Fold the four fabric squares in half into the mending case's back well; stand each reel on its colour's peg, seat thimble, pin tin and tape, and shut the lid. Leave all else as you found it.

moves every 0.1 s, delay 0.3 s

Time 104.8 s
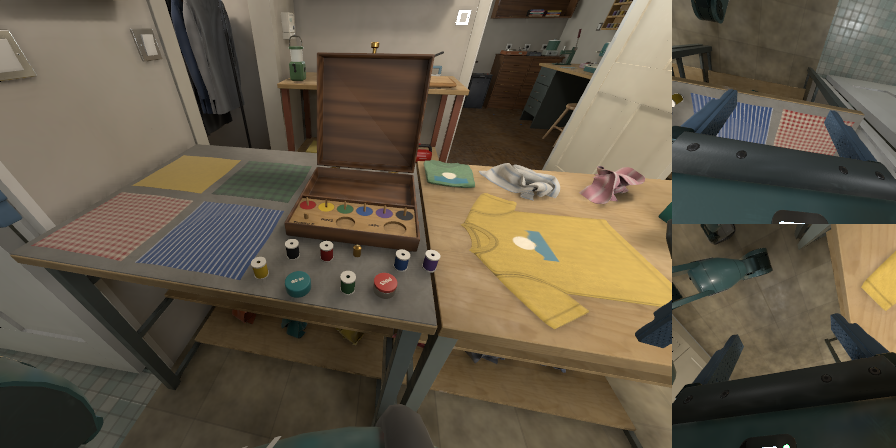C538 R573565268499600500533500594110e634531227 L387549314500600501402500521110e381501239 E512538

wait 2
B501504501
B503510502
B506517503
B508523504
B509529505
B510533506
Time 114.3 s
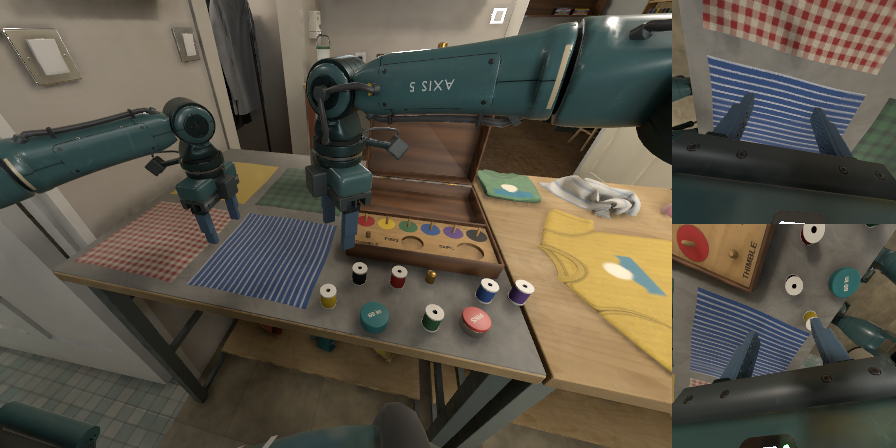C538 R500573333500600500539499408064e562510291 L443587354500600500521500598071e391539300 E512538

R488508510501514500500 L500502500500500500497
R489508509500513500500 L500502501
R492509509500512500500 L500502501
R493512507500512500500
R494514505500512500500 L500501500500500500497
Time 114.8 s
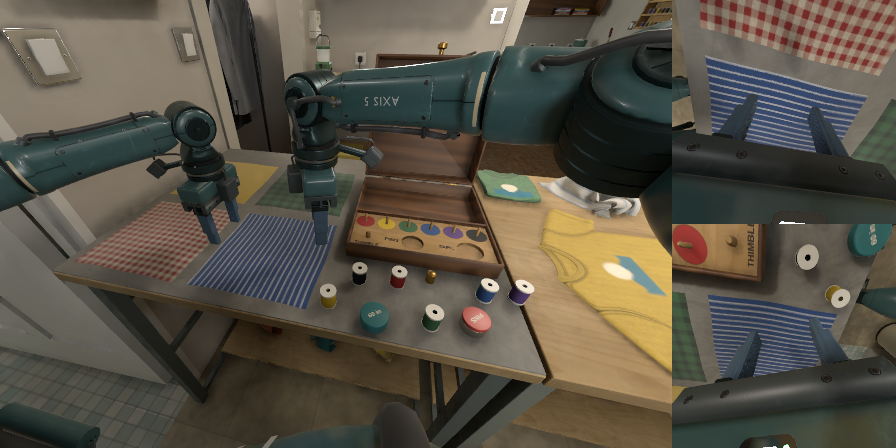C538 R492578340500600500512500401061e551514293 L443588354500600500521500598064e391539300 E512538

R494515505500511500500 L500501500
R495516505500510500500 L500502500
R496516504500509500500
R497514503500508500500 L500501501
R499509502
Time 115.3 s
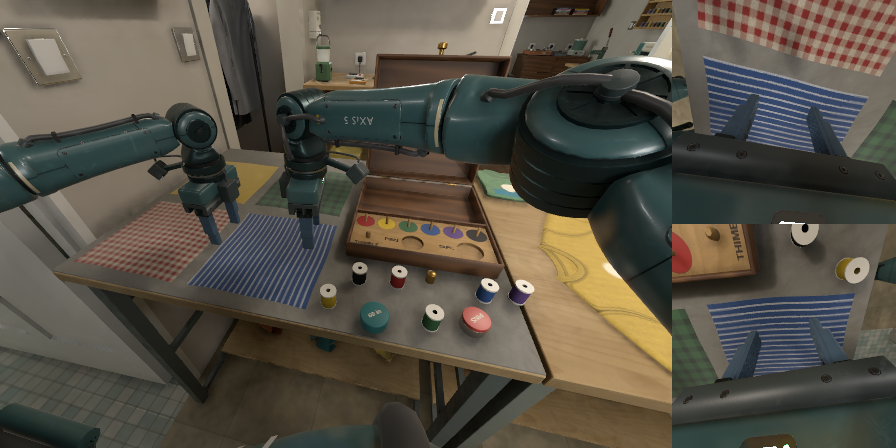C538 R489583343500600500492500400061e544520294 L443589354500600500521500598061e391539300 E512538

hold
hold
hold
R500502500 L501503500
R500505499 L501505500
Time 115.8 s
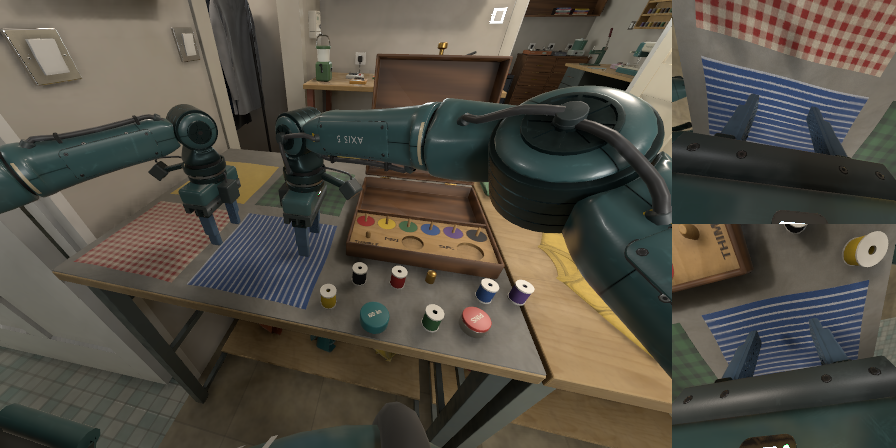C538 R487590345500600500479500402061e542523294 L443589354500600500521500598061e391539300 E512538

R500509499 L501508501
R500510500500501500500 L500509501
R500511500 L500510501
R500510500 L500509502
R500510500 L501509502
R500510500 L501509501
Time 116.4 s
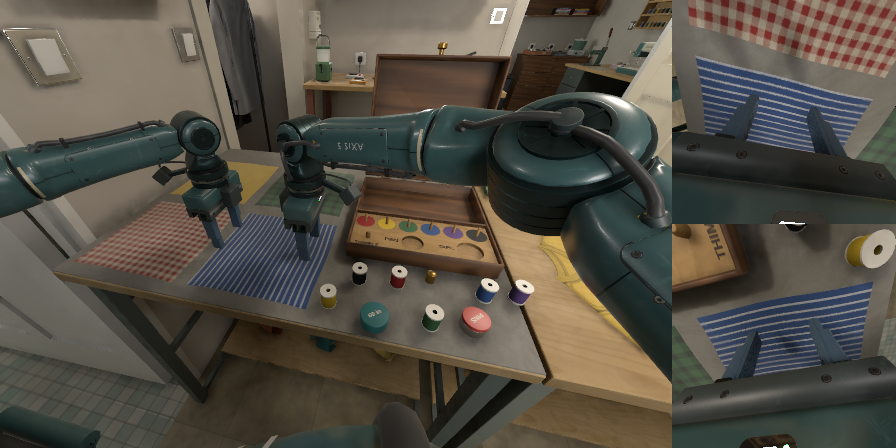C538 R487593345500600500479500402061e542525295 L443592355500600500521500598061e391540301 E512538

R500509499 L501508501
R500507499 L500506501
R501504500 L500503501
hold
R500500500
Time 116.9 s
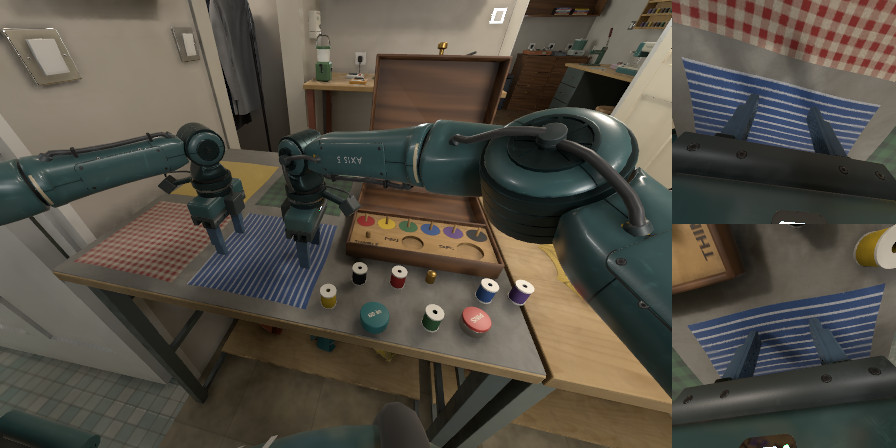C538 R487598344500600500479500402061e542527295 L444597355500600500521500598061e392542301 E512538

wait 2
R500501500 L500501500
R500502500 L500503500
R500503500 L500503500
R500503500 L500503500
R500502500
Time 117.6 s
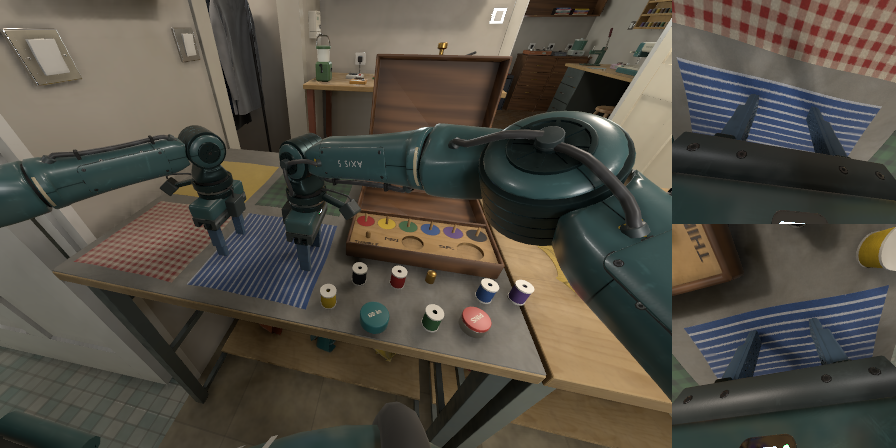C538 R487599344500600500479500402061e543528296 L444598356500600500521500598061e392542301 E512538

hold
L500500500500500500497
hold
hold
hold
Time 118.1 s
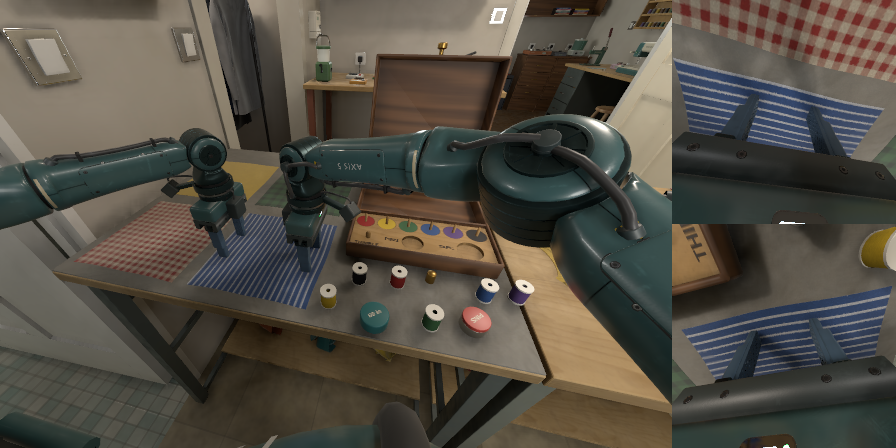C538 R487600345500600500479500402061e542528296 L444599356500600500521500598061e392543301 E512538

hold
R500501500500500500497 L500501500
R500502500
R500502500 L500502500
R500502500 L500503500
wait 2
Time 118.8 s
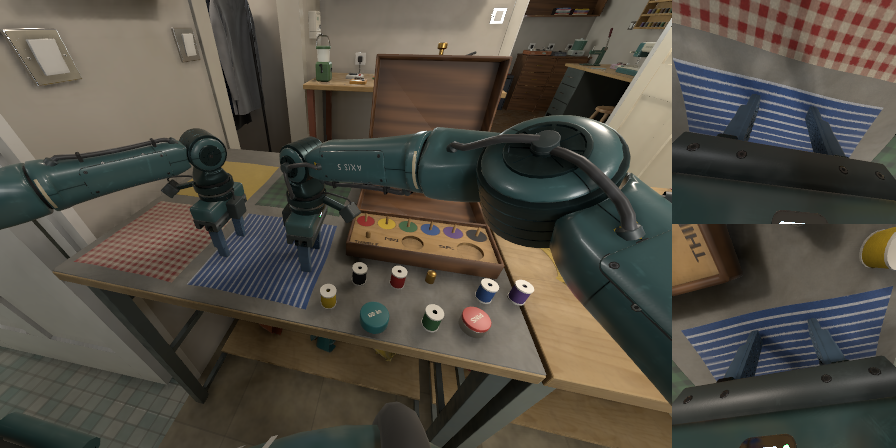C538 R487600345500600500479500402058e542528296 L444599356500600500521500598058e392543301 E512538

R500502500500500500495 L500503500499500500495
hold
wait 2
R500502500499500500495 L500503499500500500495
hold
hold
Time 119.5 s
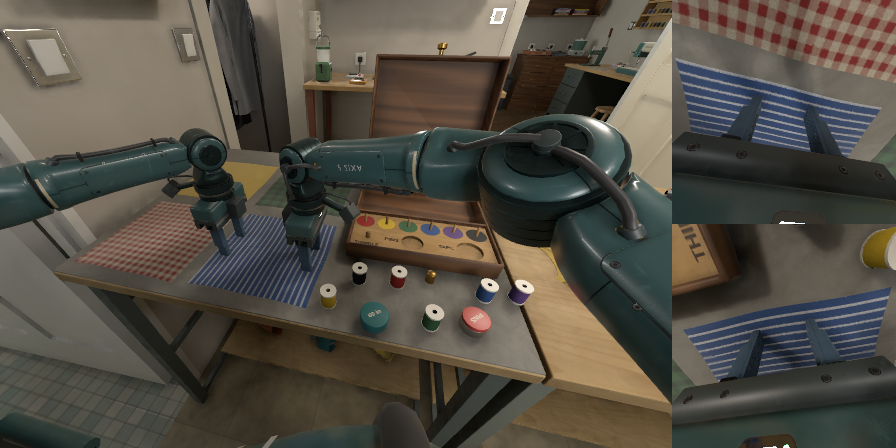C538 R487601345500600500479501402053e542528296 L444599356500600500521500598053e392543301 E512538

hold
hold
R500502500500500500495 L500503500500500500495
hold
hold
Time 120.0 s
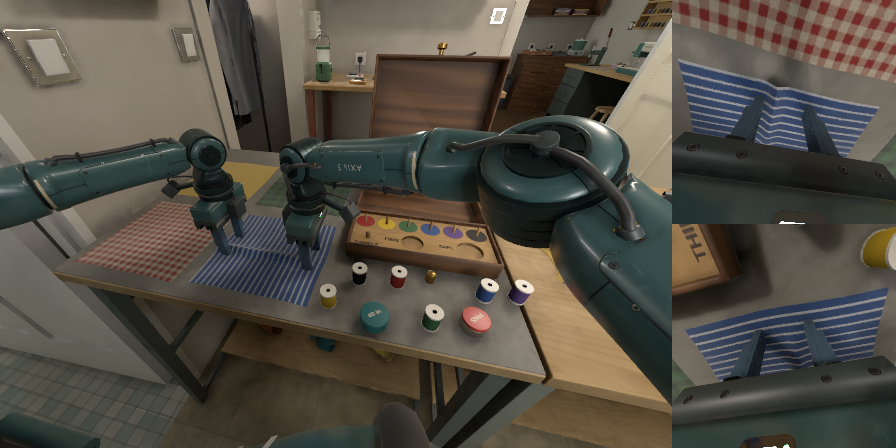C538 R487600345500600500479500402049e542528296 L444599356500600500521499598048e392543301 E512538

hold
R500502500499500500495 L499503500499500500495
hold
hold
hold
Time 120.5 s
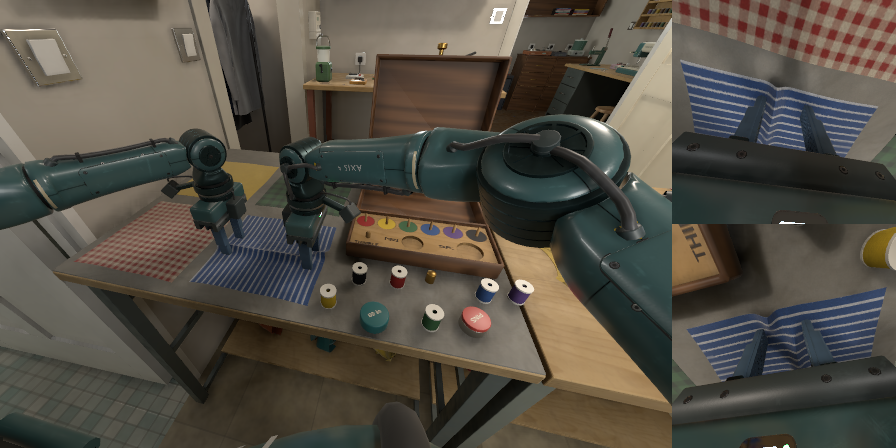C538 R487600345500600500479500402040e542528296 L444599356500600500521500598040e392543301 E512538

R500502499500500500495 L500503500500500501495
hold
hold
hold
R500502500499500500496 L500503499500500500495
hold
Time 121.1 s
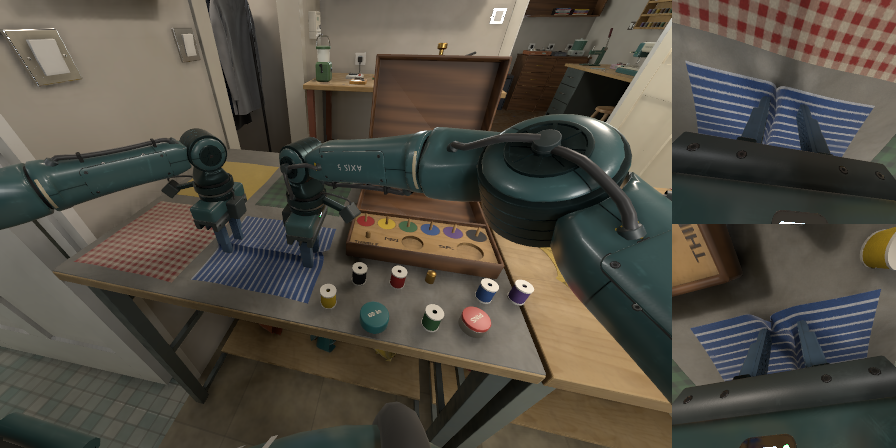C538 R487600345500600501479501402034e542528296 L444599356500600500521500598034e392543301 E512538

hold
L499503500499500500500
R500502500500500500495 L499503500499500500496
hold
hold
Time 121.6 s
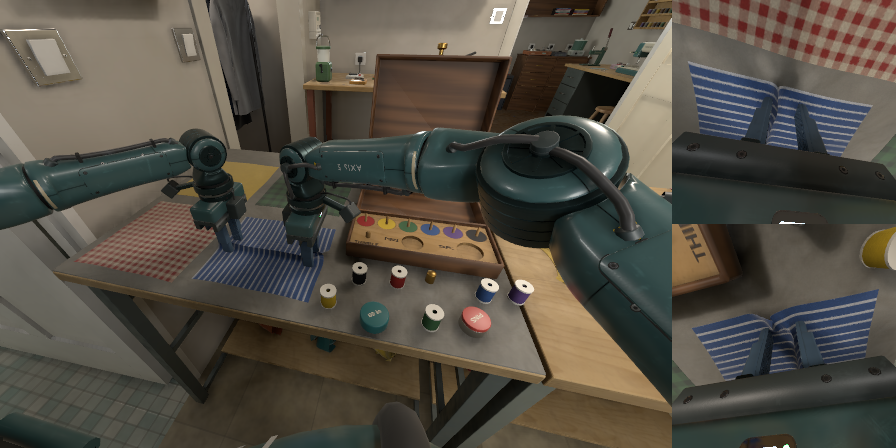C538 R487600345500600500479500402030e542528296 L444599356500600501521499598029e392543301 E512538

hold
R500502500500500500495 L500503499500500500494
hold
hold
hold
R500502500500500500495 L500503500499500500495
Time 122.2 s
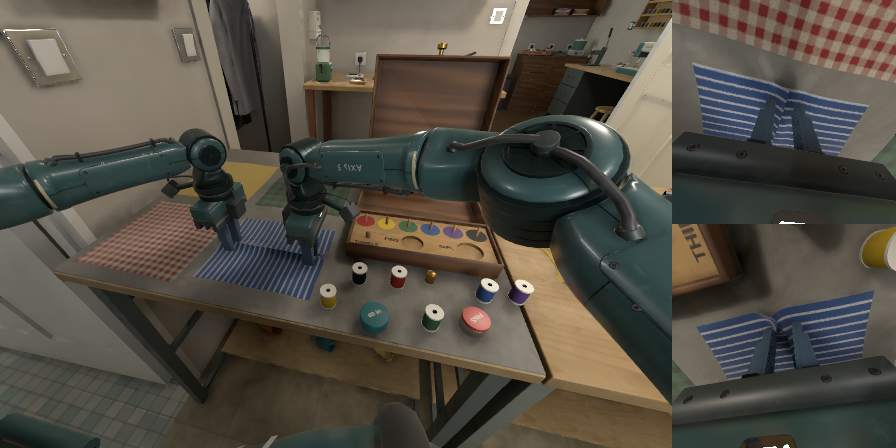C538 R487600345500600500479500402021e542528296 L444599356500600500521500598020e392543301 E512538

hold
R500502501
hold
R500502501500500500492 L500503500500500501492
R500502501500500500492 L500503500500500501492
hold
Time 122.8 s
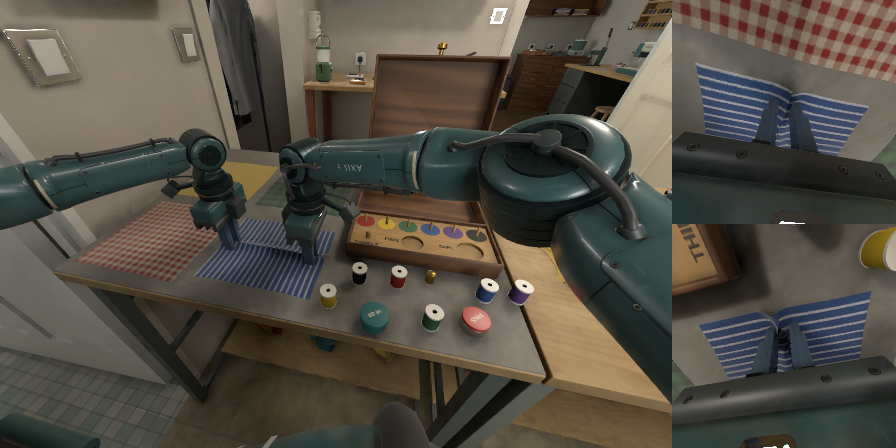C538 R487600344500600500479500402016e542528296 L444599356501600500521500598015e392543301 E512538

R501502501500500500495 L499503500500500500495
hold
hold
hold
hold
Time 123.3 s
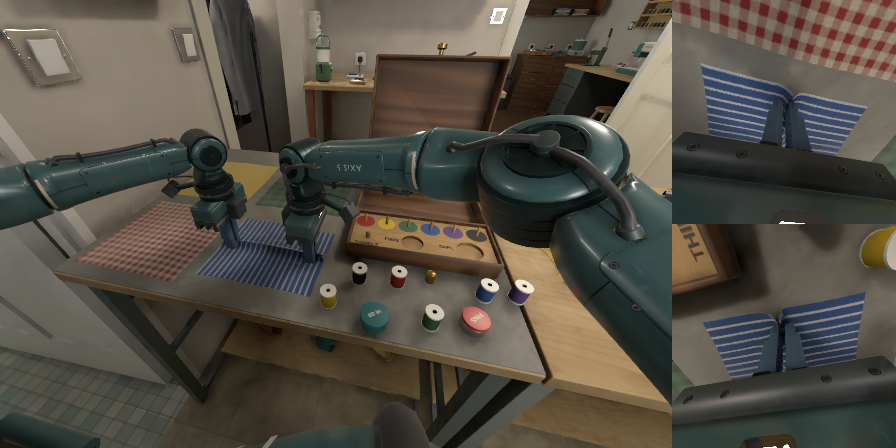C538 R487600345500600500479500402006e542528296 L444599356500600501521499598006e392543301 E512538

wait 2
R500498500 L499499500
R500494500 L499495500
R501490501 L500490500
R501488500 L500488500
R500487500 L500488500
R500487500 L500488501
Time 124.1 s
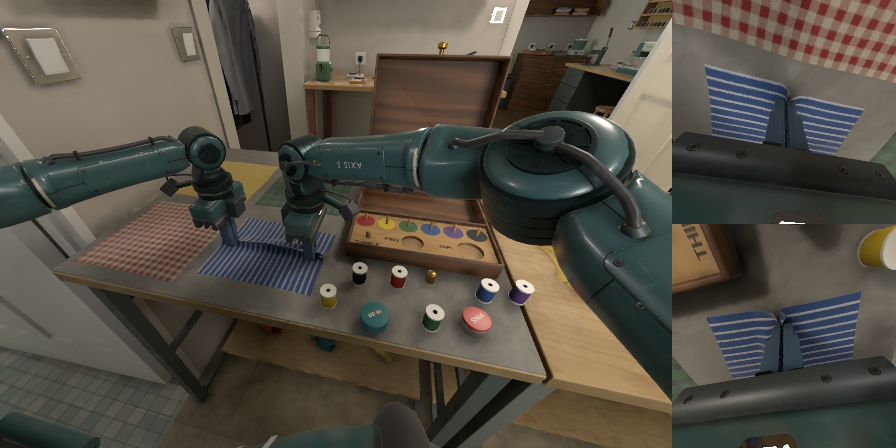C538 R487599344500600500479500402002e543528295 L444598356500600500521500598002e392543301 E512538

R501486501 L500486501
R501486501 L500486500
R500485500 L500486500
R500485500 L500486500
R500484501 L500485500e502490501
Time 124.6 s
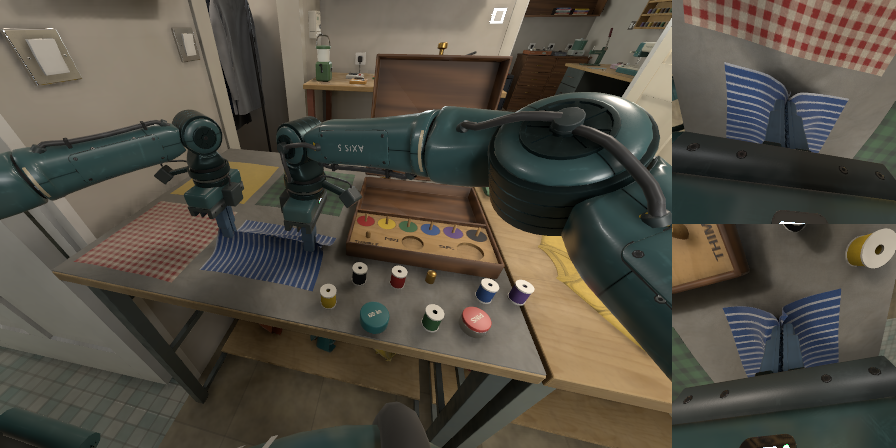C538 R487592345500600500479500402002e543524295 L444591356500600500521500598002e392541301 E512538

R500484501 L500484500e502491501
R501484500 L500483500
R500484500 L500484500
R500483501 L501483500
R500483501 L501483500
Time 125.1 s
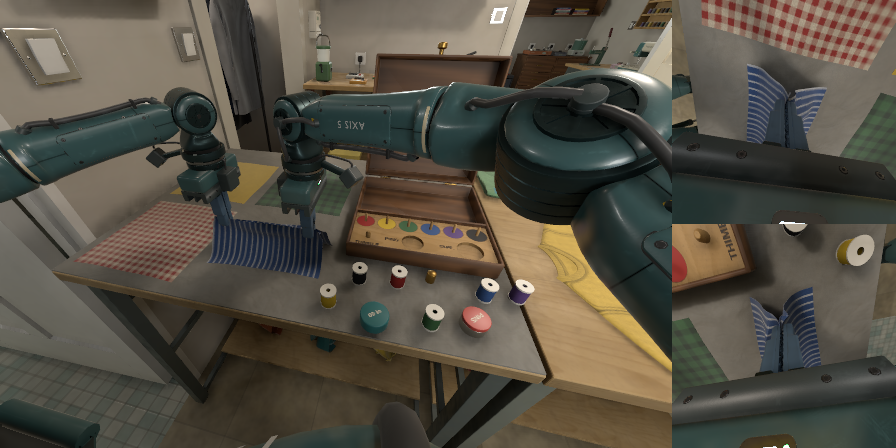C538 R487583345500600500479500402002e542521294 L444583356500600500521500598002e392537301 E512538

R501483501 L501483501
R503482501 L503482501
R507481503502500500500 L508481503502500500500
R512480505504500500500 L513480505504500499500
R518478507505500499500 L518479507505500499500
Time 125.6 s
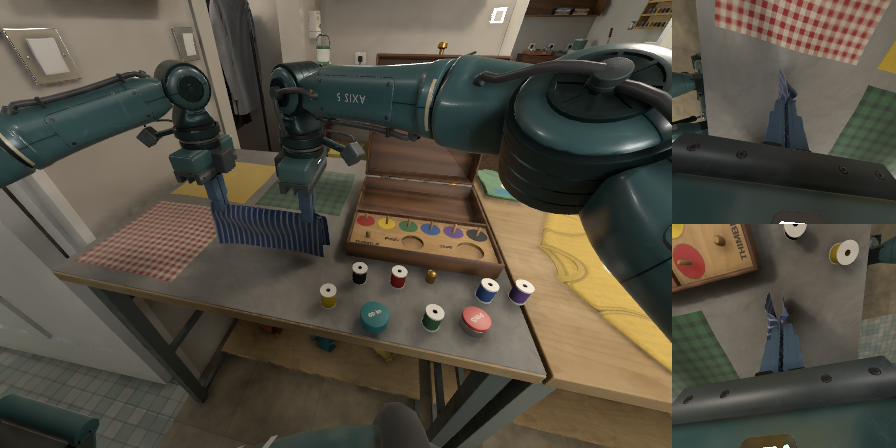C538 R488575345500600500479500402002e541517292 L444575356500600500521500598002e394535302 E512538

R523478508506500498500 L522478508506500499500
R527479509507500498500 L526479510508500498500e514486508
R530481510508500498500 L529481511509500498500
R531484511509500498500 L531483512509500498500
R532487512509500498500 L532486513508500498500
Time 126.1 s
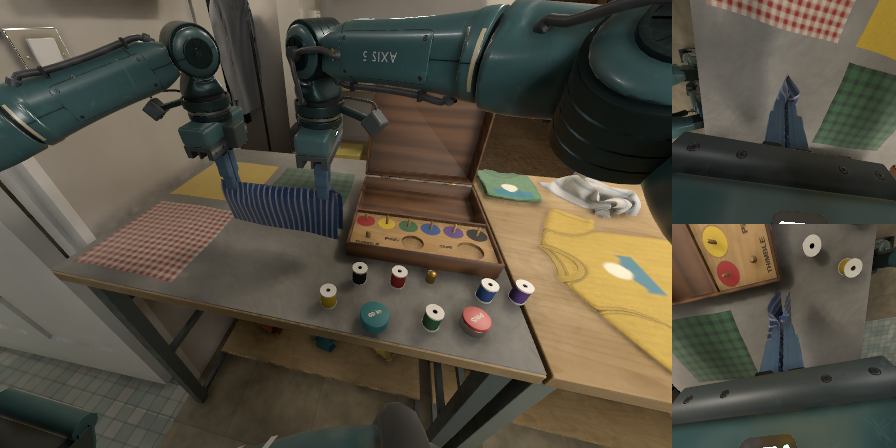C538 R496563349502600508479509403002e547510290 L453563359502600508522491597002e398530305 E512538

R531491512508500498500 L531491513508500498500
R531494512507500498500 L531495512508500498500
R532497512508500498500 L532497512508500498500
R535498513508500498500 L535498513508500498500
R537498513508500499500e525493491 L537498514508500498500
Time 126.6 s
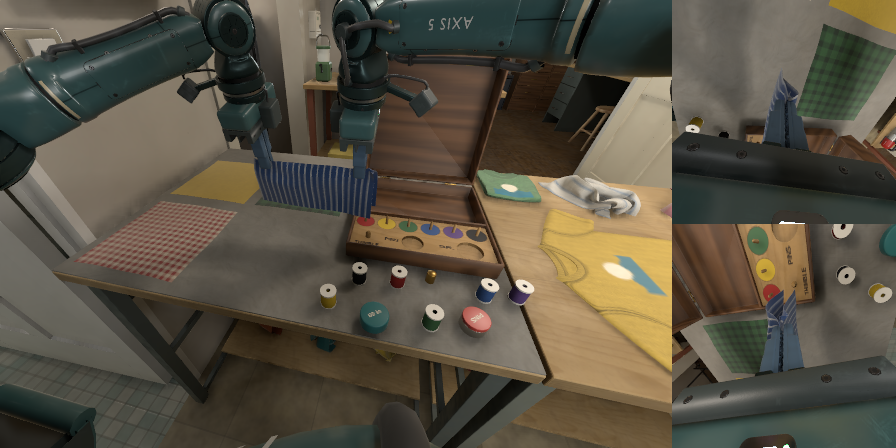C538 R513556355505597523480524405002e561503287 L470555365505597523521476595002e408525310 E512538

R539498514508500499500 L539498514508500499500
R540498514508500498500 L540498514509500499500e529494509
R541498515508500498500 L540498515509500498500e529496508
R540498516508501498500 L539498516508500498500e531497507
R538498516508501498500 L538499516508500498500e531498506
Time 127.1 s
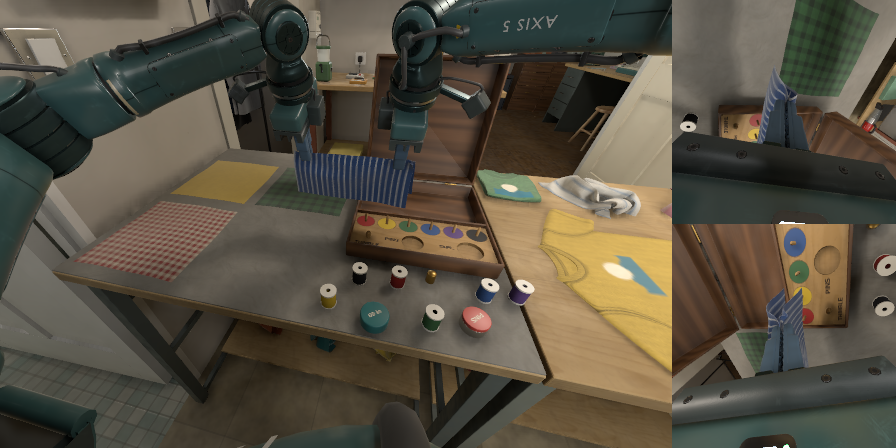C538 R530555361507593536480537409002e574499283 L487554371508593535520464591002e420524316 E512538

R536498516508500498500 L536498516508500498500
R533498515507500498500 L533498516508500498500
R530500516506500498500 L530499516507500499500
R527499516506500499500 L526499516506500499500
R522499516506500499500 L521499516506500499500
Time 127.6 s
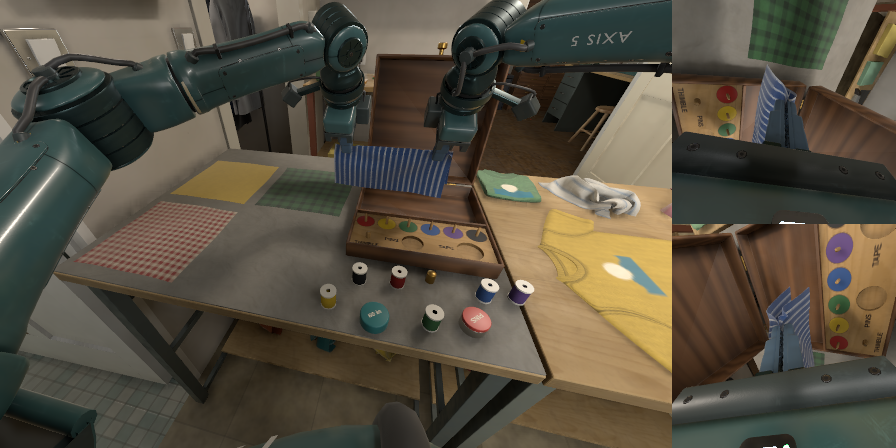C538 R552554370511586550482551416002e586500279 L509553380511586549518449584002e437522319 E512538

R519499516506500499500 L518499516506500498500
R516501516505501499500 L515500515506500498500
R515502515505501499500 L514501515505501499500
R514504514505500499500 L513503515505500499500
R513505514505500499500 L512505514504500499500
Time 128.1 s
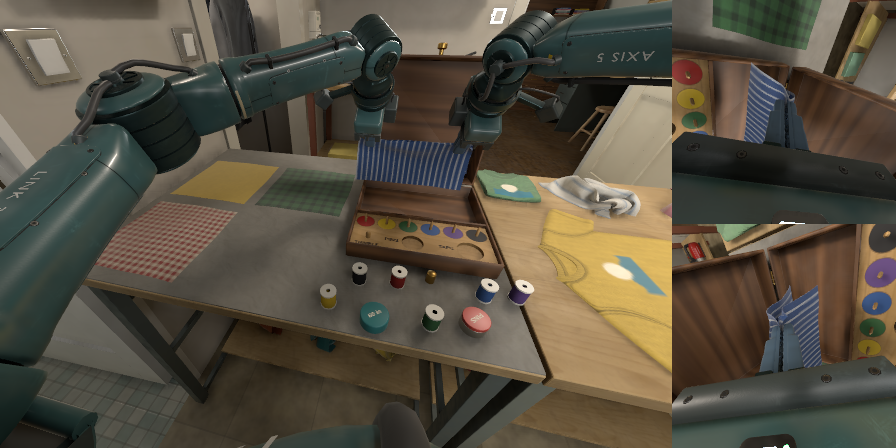C538 R565554378512580558483560422002e591503278 L522553389513580558517440578002e450524320 E512538

R512505514504500499500 L511506513504500499500
R510506513504500499500 L510506513504500500500
R509507512503500499500 L509507513504500500500
R509508512503500499500 L508507512503500499500
R508508512503501499500 L507507512503500499500
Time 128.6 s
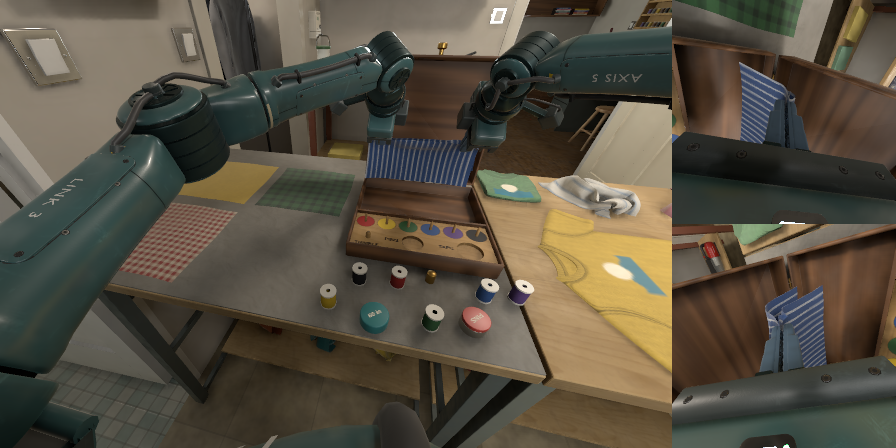C538 R571556386514575564484566426002e592507280 L528555396514575564516434574002e458526320 E512538

R507507511503501499500 L506506511503500500500
R506506510503500499500 L505507510503500500500
R504506510 L504506510503500499500
R503506509502500500500 L503506510
R502506508 L502505509502500500500
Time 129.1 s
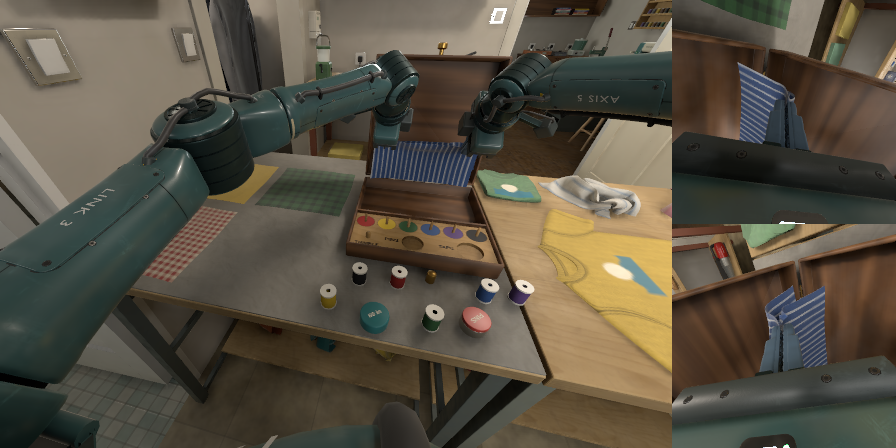C538 R576560392515571568485570430002e591511283 L532559402515572568515430570002e465530319 E512538

R502503505
R501501502501500499500 L500501501
hold
hold
hold
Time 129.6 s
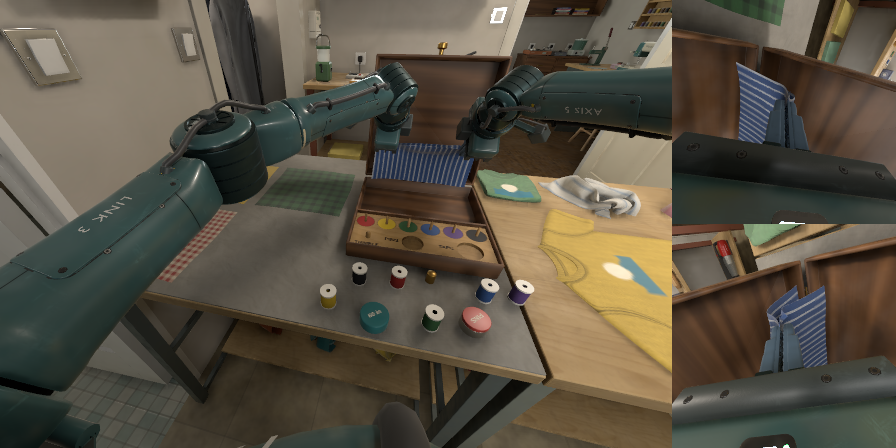C538 R577563396515570570485572432002e590515285 L534562406515569570515428568002e469532318 E512538

hold
hold
R501500500
hold
hold
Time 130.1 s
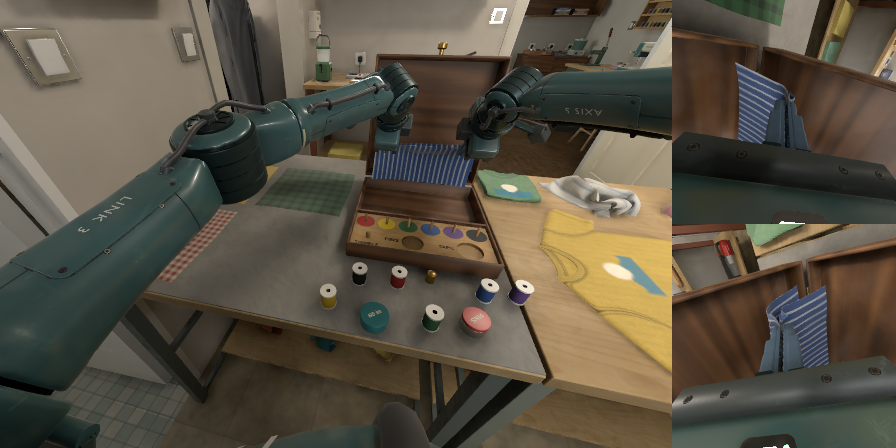C538 R577563396515569571486572432002e590515285 L534562406515569570515428568002e469532318 E512538

hold
hold
hold
hold
hold
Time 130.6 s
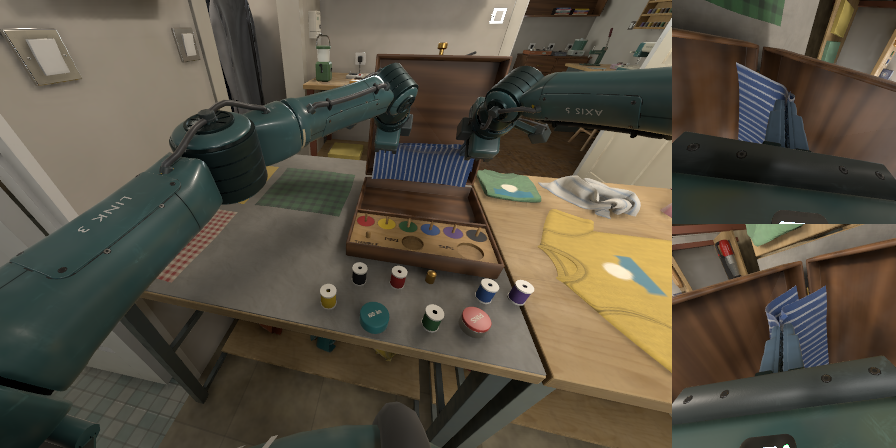C538 R577563396515569571486572432002e590515285 L534562406515569570515428568002e469532318 E512538

hold
R501503494499501500500 L500503495499500500500
R501506489e511500494 L500506489e490497502
R501507487499500500500 L500508488
R500508489 L500508490499500500500
R500508493499500500500 L500509493
R501508496 L500509496
R501509499 L500510499
